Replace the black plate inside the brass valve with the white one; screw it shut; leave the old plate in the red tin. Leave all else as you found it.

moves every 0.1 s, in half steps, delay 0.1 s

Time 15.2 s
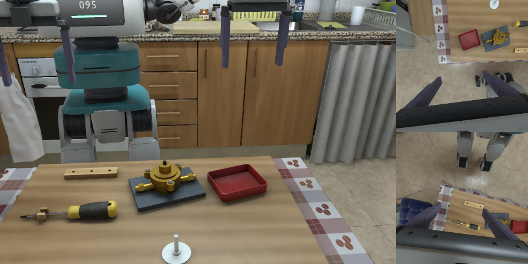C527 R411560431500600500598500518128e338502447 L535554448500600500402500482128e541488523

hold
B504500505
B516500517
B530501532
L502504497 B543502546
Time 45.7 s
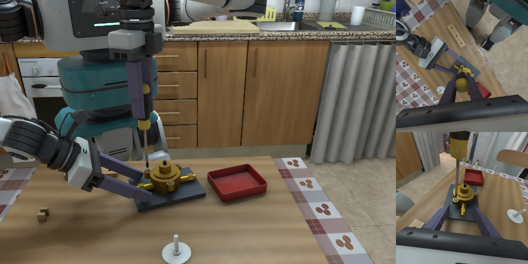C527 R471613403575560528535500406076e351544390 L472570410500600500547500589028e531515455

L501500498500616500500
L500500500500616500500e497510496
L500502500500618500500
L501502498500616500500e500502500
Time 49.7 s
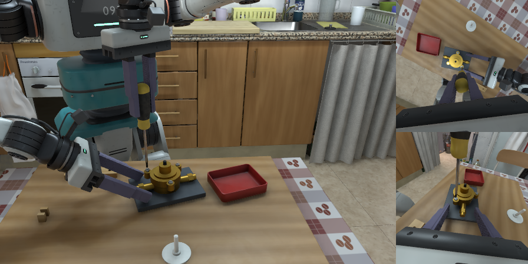C527 R471613403575560528535500406076e351544390 L472569410500600499414499450028e531508456

L500502500501616498500
L501502498501616498500e501510498
L501502498501616498500
L501500498500616500500
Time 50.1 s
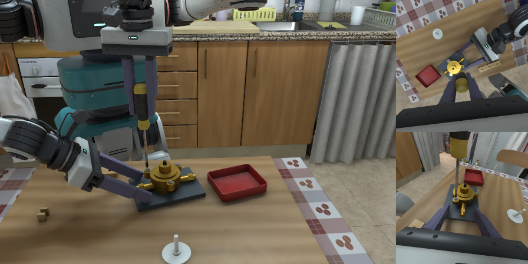C527 R471613403575560528535500406076e351544390 L472569410500600500407500536028e531511455

L501500498500618500500
L501500498500618500500e501510498
L501502498500616500500
L501502498500616500500
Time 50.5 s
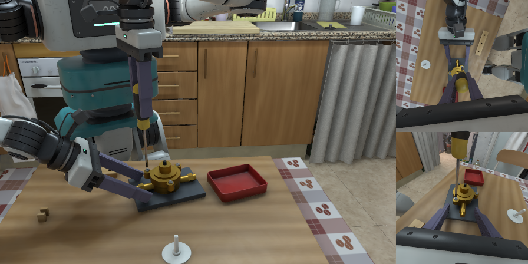C527 R471613403575560528535500406076e351544390 L472569410500600500460500591028e531514455

L500500500498618499500e497508496
L501500498498618499500
L501500498501616498500
L501502498501616498500e497510496
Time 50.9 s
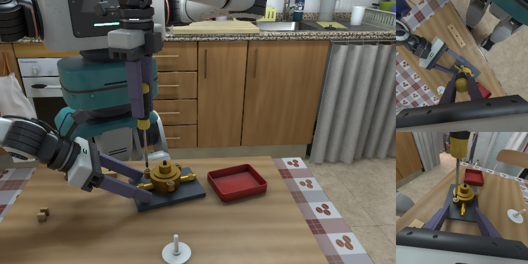C527 R471613403575560528535500406076e351544390 L472569410500600500556500583028e531517454

L501502498500616500500
L500500500500618500500e501488503
L501500498500618500500e504480506
L501500498500616500500
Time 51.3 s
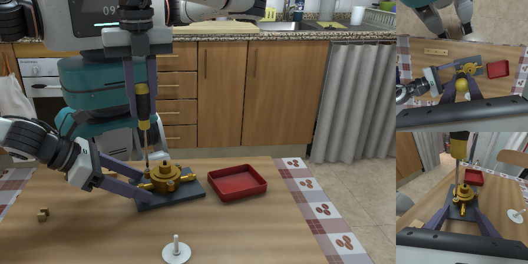C527 R471613403575560528535500406076e351544390 L472569410500600499598500519028e531517454

L501502498500610500500
L500502500500598500500e497508496
L498508499500560500500
L499514497500514500500
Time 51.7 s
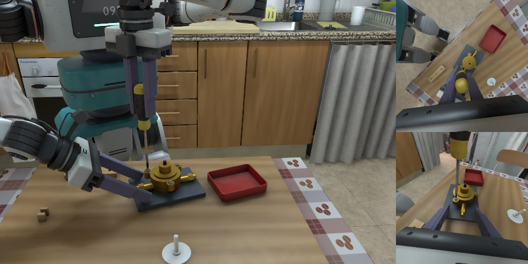C527 R471613403575560528535500406076e351544390 L472570410500600499582499443028e531518454

L501512498502462501500
L501506498502420501500e503492504
L501506498500396500500
L502506501500386500500
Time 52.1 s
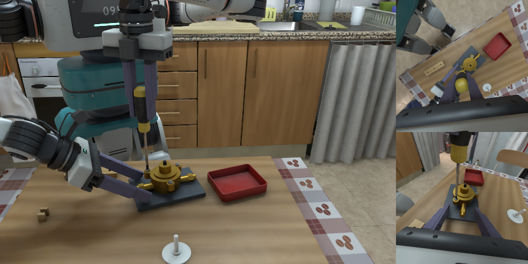C527 R471613403575560528535500406076e351544390 L472571410500600499599500490028e531517454

L502506501499382502500
L503506499501382503500e503488504
L501506498502382501500
L500506500502380501500
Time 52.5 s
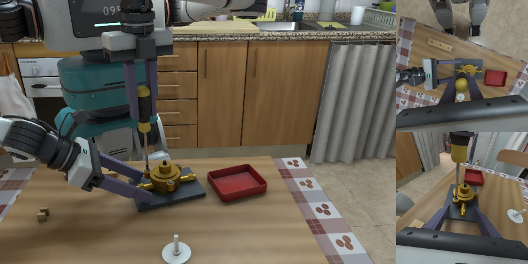C527 R471613403575560528535500406076e351544390 L472571410500600499571501571028e532514455

L500506500502380501500
L500506500502380501500e499488502
L500506500502380501500
L500506500502382501500
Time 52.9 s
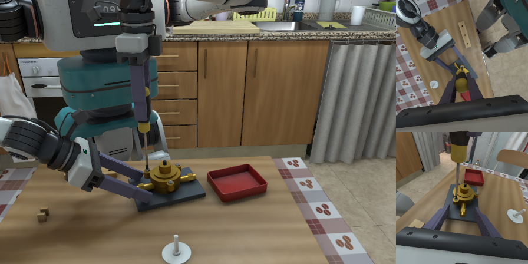C527 R471613403575560528535500406076e351544390 L472571410500600499499501600028e532513455

L500506500502382501500e498484504
L500506500502380501500
L500506500500380500500
L500506500500382500500e498484504
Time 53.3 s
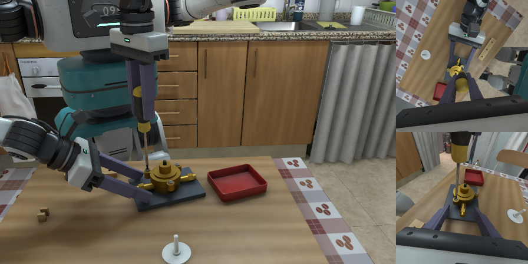C527 R471613403575560528535500406076e351544390 L472571410500600499421501562028e531509456

L500506500501382503500
L500506500501380503500
L500506500502380501500
L500506500502382501500
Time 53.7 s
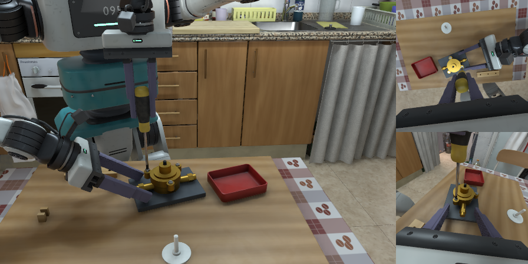C527 R471613403575560528535500406076e351544390 L472571410500600499406500466028e531505457

L500506500502390501500
L500506500500406500500
L500506500500442500500
hold
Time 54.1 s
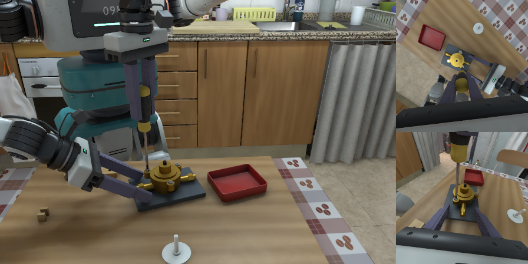C527 R471613403575560528535500406076e351544390 L472571410500600499446499416028e530503458

hold
hold
L501496498502492501500
L501488498502496501500
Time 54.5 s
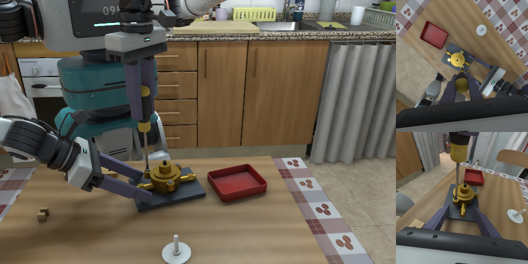C527 R471613403575560528535500406076e351544390 L472571410500600499448499415028e530503458

L499488497500536500500
L499496497500580500500e499506497
L500500500501604498500
L502500501501614498500
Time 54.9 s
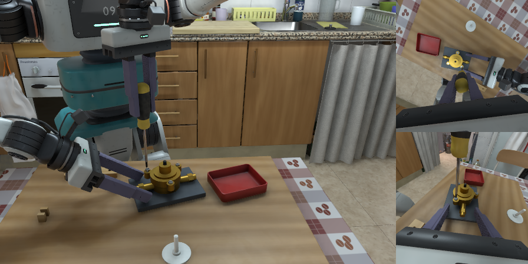C527 R471613403575560528535500406076e351544390 L472569410500600500420500440028e530503458

L501500498500616500500
L501502498500616500500e504516497
L503502499500616500500
L501502498500616500500
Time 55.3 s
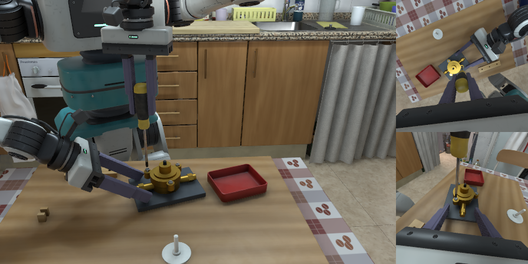C527 R471613403575560528535500406076e351544390 L472569410500600500407500536028e531509456

L501500498499618497500e500512496
L501500498499618497500
L501500498500616500500
L501502498500616500500e501512498
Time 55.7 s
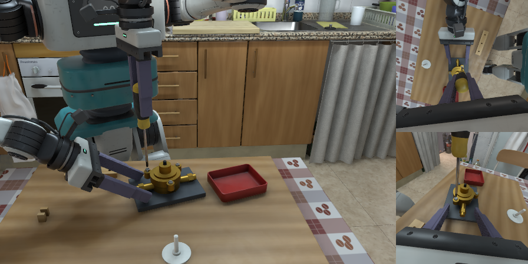C527 R471613403575560528535500406076e351544390 L472569410500600500470500595028e531513455

L501502498500616500500
L501500498501618498500
L501500498501618498500e499510497
L499502497500616500500
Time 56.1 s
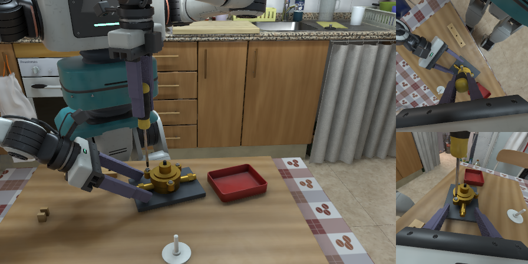C527 R471613403575560528535500406076e351544390 L472569410500600500556500583028e531515455

L500502500500616500500
L500500500500618500500e502506501
L499500497500618500500
L501500498500616500500
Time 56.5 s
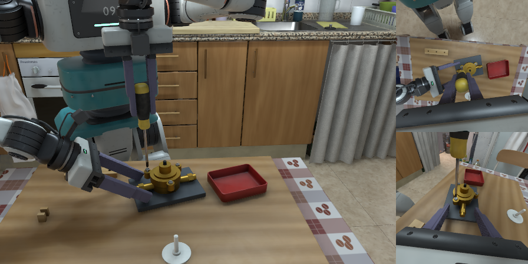C527 R471613403575560528535500406076e351544390 L472569410500600499600500508028e531517454

L501502498500610500500
L501502498500598500500e497506496
L500508500500560500500
L500516500500514500500
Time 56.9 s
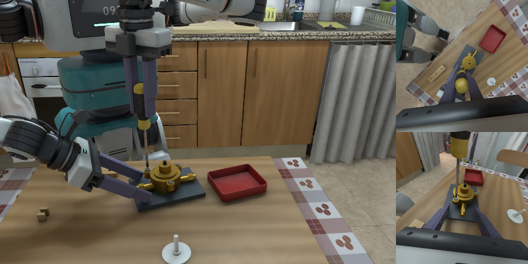C527 R471613403575560528535500406076e351544390 L472570410500600499582500443028e531519454

L501512498500462500500
L501504498502420501500
L501504498502396501500e501488503
L501504498500386500500
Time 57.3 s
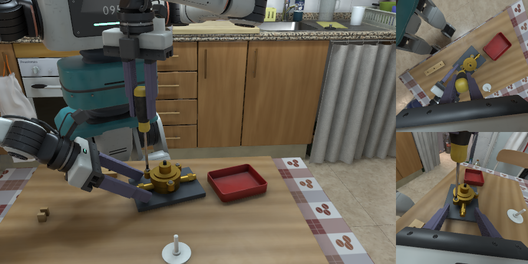C527 R471613403575560528535500406076e351544390 L472571410500600499599500490028e531519454

L500504500500382500500
L501504498502382501500
L503504499502382501500e503490504
L500504500500380500500
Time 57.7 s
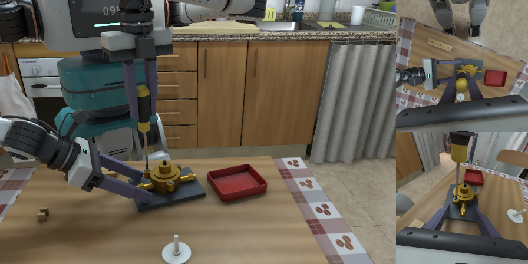C527 R471613403575560528535500406076e351544390 L472571409500600500571500571028e531517454

L500504500500380500500
L500504500502382501500
L500504500501382503500e501488503
L500504500502382501500
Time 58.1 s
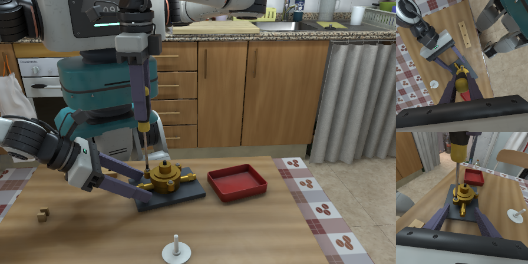C527 R471613403575560528535500406076e351544390 L472571410500600499499501600028e531515455

L500504500502382501500
L500504500502382501500e499488502
L500504500501382503500
L501504498501382503500
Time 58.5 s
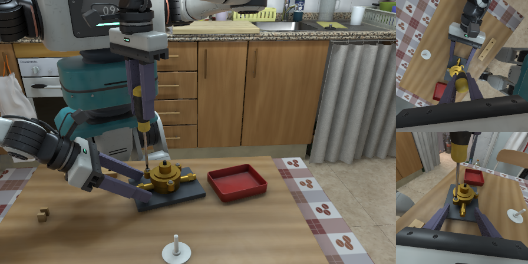C527 R471613403575560528535500406076e351544390 L472571410500600499421501561028e531512455

L499504497502384501500e496484503
L499504497502384501500
L499504497500382500500
L499504497500384500500e498482504
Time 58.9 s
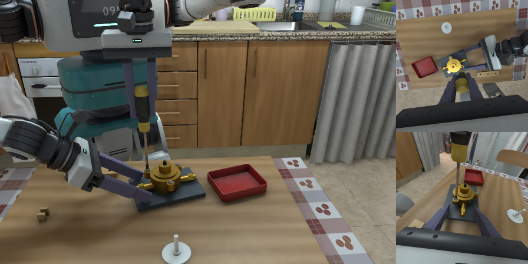C527 R471613403575560528535500406076e351544390 L472571410500600500403500476028e531509456

L499504497499392502500
L499504497499406502500
L499504497500444500500
L499504497500482500500
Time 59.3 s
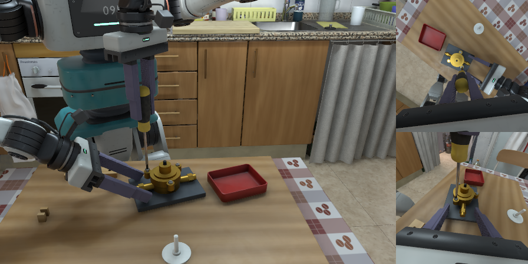C527 R471613403575560528535500406076e351544390 L472571410500600500445500416028e531506457

hold
hold
L501500498499452502500e501486507
L503496499499404502500
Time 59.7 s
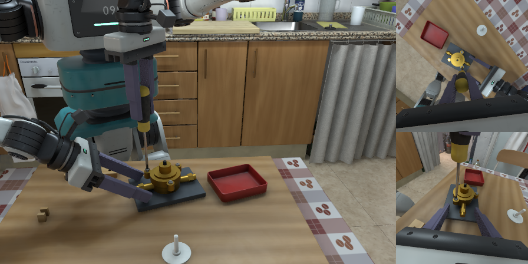C527 R471613403575560528535500406076e351544390 L472571410500600500453500412028e530505457

L503488499500388500500
L501484498500402500500
L499490497500472500500
L498496495500550500500e499504497
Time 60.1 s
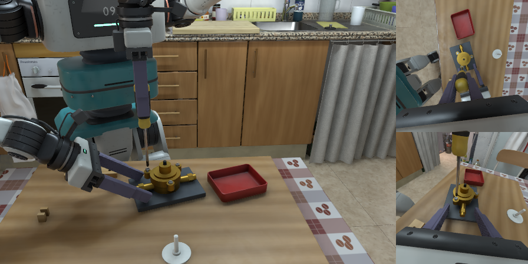C527 R471613403575560528535500406076e351544390 L472568410500600500519500402028e529501458

L498498490500590500500
L500500487500604500500
L502500483500606500500e496518489
L503498481501606498500e494514490
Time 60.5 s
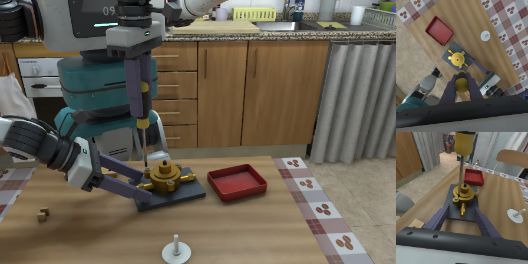C527 R471613403575560528535500406076e351544390 L472568407500600500447499415028e529504456

L504498479501608498500e490516488
L506500479500608500500e494518490
L512500475500608500500e496514494
L516500477500608500500e498514495
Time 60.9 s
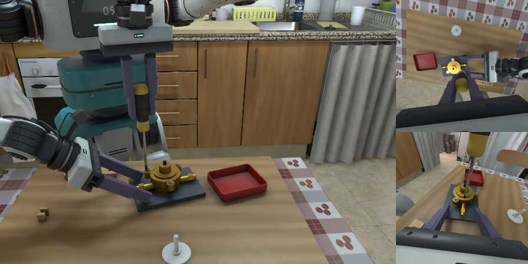C527 R471613403575560528535500406076e351544390 L474567402500600500402500482028e528508454

L519500480498608499500e502514496
L521502481498608499500e504512500
L523504485501608498500e503512499
L524504487501608498500e504512500
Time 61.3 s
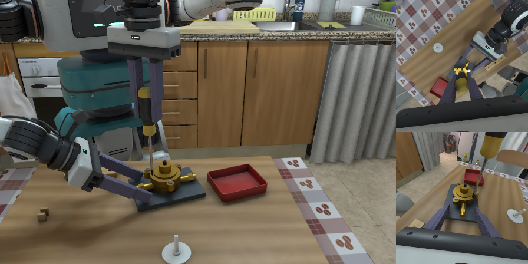C527 R471613403575560528535500406076e351544390 L478568399500600500420500560028e528511454

L525504490498608499500e510512503
L525504495498608499500e512512504
L523504498500610500500e510510503
L519504498501610498500e509508504
